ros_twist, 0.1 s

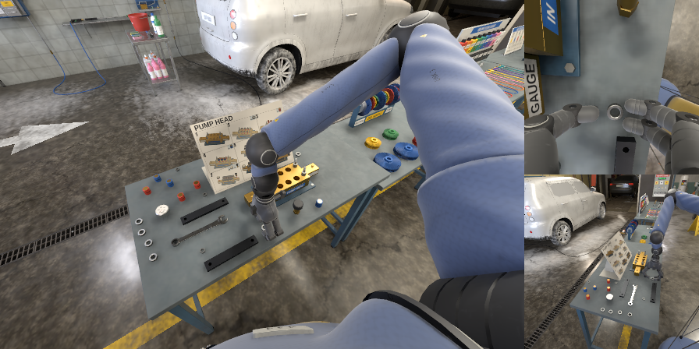R 505 -132 8, 0 0 -100, -96 -28 0, 36, tips 0 -30 159, 15 28 160, -15 28 160. Base. Head -15 46. Camera 134 -27 696, 67 -18 -72, -26 -97 0

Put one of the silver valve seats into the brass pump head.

twist: {linear: {x: -0.008, y: -0.004, z: -0.011}, angular: {x: 0.00, y: 0.00, z: 0.00}}
gripper: {position: 0.036}
thumb: {thumb_x: 0.000, thumb_y: 0.000, thumb_z: 0.000}
index: {index_x: 0.000, index_y: 0.000, index_z: 0.000}
middle: {middle_x: 0.000, middle_y: 0.000, middle_z: 0.000}
cmd_vel: {linear: {x: 0.000, y: 0.000}, angular: {z: 0.00}}
head: {pan: 0.00, tilt: 0.00}
